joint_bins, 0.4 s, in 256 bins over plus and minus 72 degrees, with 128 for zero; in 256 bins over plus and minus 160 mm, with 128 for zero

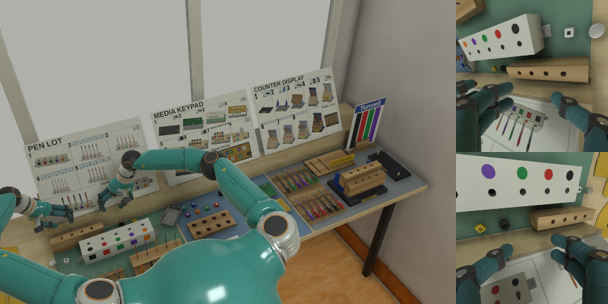R joints 106 20 -90 53 -70 54 137, 609 110 132, 17 40 -90, -7 92 39, 50, tips 0 -34 146, 12 33 147, -12 33 147. L joints 92 69 -89 68 133 -60 -98, 603 289 139, 16 -50 -85, 26 85 -45, 49, tips 0 34 145, 12 -33 147, -12 -32 146. Torso joints 462. Base. Camera -547 199 1259, 70 -34 -63, -43 -90 0

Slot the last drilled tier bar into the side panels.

128 128 128 128 128 128 128 101 128 128 128 128 128 128 128 128 128 128 128 128 128 128 128 128 100 128 128 128 128 128 128 128 128 128 128 130 152 128
